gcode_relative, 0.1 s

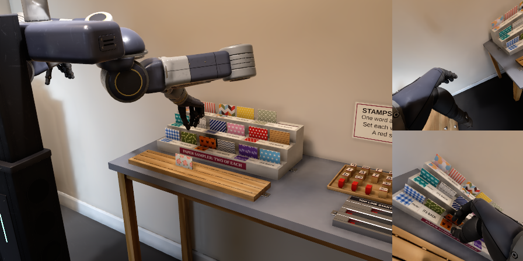R 509 -140 147, 10 -1 -99, 98 -15 10, 13, tips 15 33 124, 24 61 126, 7 61 125, -10 40 66, -22 39 59. L 372 350 320, 0 0 -100, -100 0 0, 96, tips 15 12 123, 21 -106 124, 4 -106 125, -13 -107 122, -28 -104 102. Base. Camera -626 -808 589, 82 47 -33, 48 -88 -5

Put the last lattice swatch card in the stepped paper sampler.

T1 G91 G1 X-19.8 Y-3.8 Z-10.7 A-0.4 B0.6 C0.4 S13.1
